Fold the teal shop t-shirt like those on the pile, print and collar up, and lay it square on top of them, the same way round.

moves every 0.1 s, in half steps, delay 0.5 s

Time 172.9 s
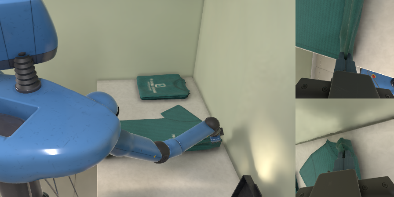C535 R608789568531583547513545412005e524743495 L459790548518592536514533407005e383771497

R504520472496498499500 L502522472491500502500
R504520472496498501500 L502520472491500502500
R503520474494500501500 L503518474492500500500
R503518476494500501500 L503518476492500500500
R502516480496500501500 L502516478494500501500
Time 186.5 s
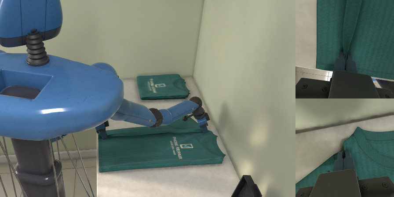C535 R601807605539592506514501401005e518740551 L453808585521598503514500401007e378770538

R499508494 L501502494498500500500
R500504490496500499500 L502498492494500499500
R501498486494500499500 L502494490492500498500
R503490484494500499500 L503486486493500496500
R504482480494500499500 L502480482491500494500
R502478478494500499500 L500478480489500494500
R502476478494500499500 L502476478487500493500
R503472476492500498500 L503474474485500493500
R506470473492500498500 L504472472485500493500
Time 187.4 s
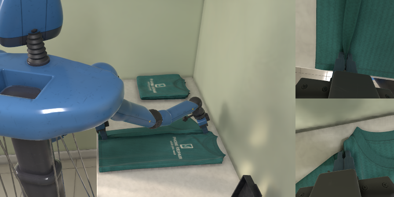C535 R601807603539592504514498401005e518741550 L454807583522598500514497401007e378770538

R506470471492500498500 L502470470485500493500
R504470468490500498500 L504468468485500493500
R504468468490500498500 L502468468485498493500
R504466468493500496500 L504466468486498491500
R505466466493500496500 L502466468486498491500
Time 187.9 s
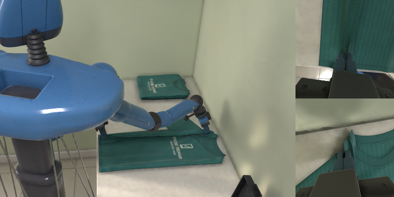C535 R602800597541591498514492401005e516744547 L455800577529595488514484402007e378770538

R505466466490500498500 L503466466485498493500
R505466466492500498500 L505466466487498493500
R505466466492500498500 L505466466487500493500
R505466464492500498500 L505466466487498493500
R507464467492500498500 L505464466489498494500
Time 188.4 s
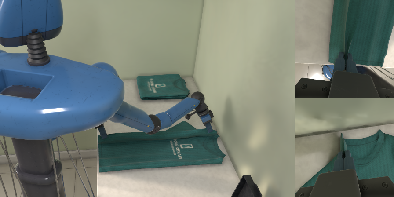C535 R603791588543590492514484402005e515747544 L456791568536590476513470406007e377771538

R505464464493500496500 L503464464489498494500
R505464464493500496500 L503464464487498491500
R505466464494500499500 L505464464489498492500
R505464464494500499500 L506464462489498494500
R506464462492500498500 L504464462489498494500
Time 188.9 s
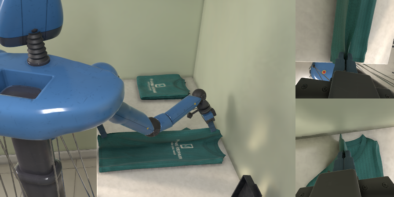C535 R605782580544589486514478404005e516748542 L457782560542585467513459410007e376771537

R506464460493500496500 L504464462491496494500
R506462462495500497500 L504464462491496494500
R506464462494500499500 L506464462491498494500
R506464462494500499500 L505464464491498494500
R505466464495500497500 L505466464491498494500
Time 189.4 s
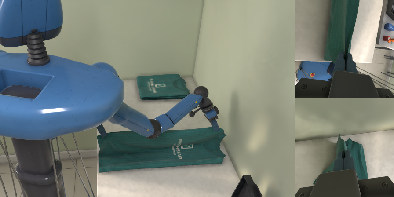C535 R606773570546587481514472405005e517749540 L458772550548578460512449415007e376771536

R505468466 L503468466493498494500
R504470468496500499500 L502470468495498495500
R504474472496500499500 L504474472495498497500
R505476476496500497500 L503476476495498497500
R504482480496500499500 L502480480496498497495
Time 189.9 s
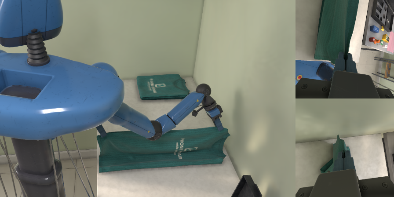C535 R608762559548585476514466407005e519749536 L460762539554571455511441420007e376771534

R503484484 L501486484496498497500
R502488490 L500490490
R501492494498500498500 L499494494
hold
hold
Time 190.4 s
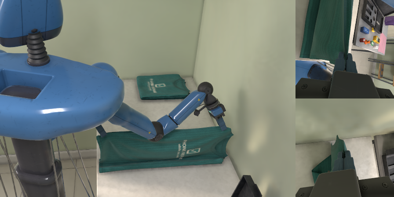C535 R609755551549583474513463408005e520748535 L461755531557567453511437423007e376771533

hold
L498498500
hold
hold
hold
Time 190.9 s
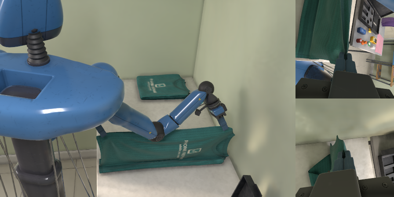C535 R610753549549583473513462408005e521748534 L461753529558566452511436424005e377771533

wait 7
R501494496 L500498500
R501490494500498498500 L500494500
R501484494 L498492500
R500480492 L498490500500498498500
R500476490501500496500 L498488500
R502478490 L498490500
R502482492498498498500 L500492500
R501488494498498498500 L500494500498498498500
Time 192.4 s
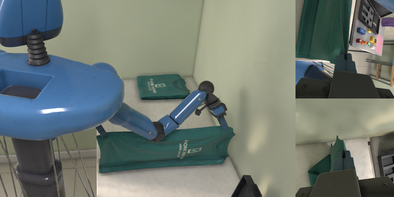C535 R610751548550582473514462408005e521747534 L461752529558566452511436424005e378771533

R501494496
L498498500500500500500
hold
hold
hold
